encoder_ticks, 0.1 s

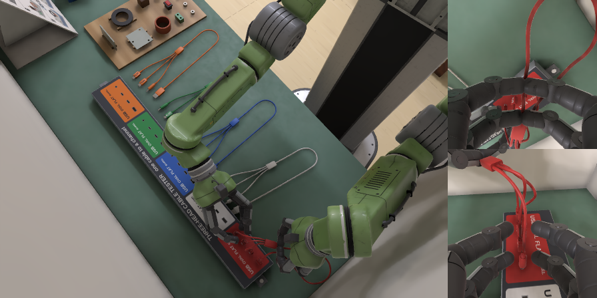R joints 5 2 50 30 91 -89 24, 609 -27 74, 28 85 -45, 95 -30 2, 17, tips 19 -16 147, 18 17 147, -18 17 147, -18 -17 147. L joints -10 9 50 55 138 135 -7, 582 79 122, 9 -15 -98, 86 52 0, 0, tips 18 7 132, 18 -4 132, -18 -6 132, -18 6 132. Torso joints 721. Base. Camera 782 -5 980, -32 -17 -93, -61 79 6
2108,2073,2621,2388,3079,1030,2322,17,19,-16,147,18,17,147,-18,17,147,-18,-17,147,1938,2148,2613,2671,3613,3581,1972,0,18,7,132,18,-4,132,-18,-6,132,-18,6,132,721,0,0,2048

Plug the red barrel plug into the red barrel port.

2107,2078,2612,2385,3078,1034,2314,16,19,-16,146,18,16,146,-18,16,147,-18,-16,147,1937,2149,2612,2671,3613,3581,1972,0,19,-21,104,18,33,89,-18,34,89,-18,-32,89,721,0,0,2048
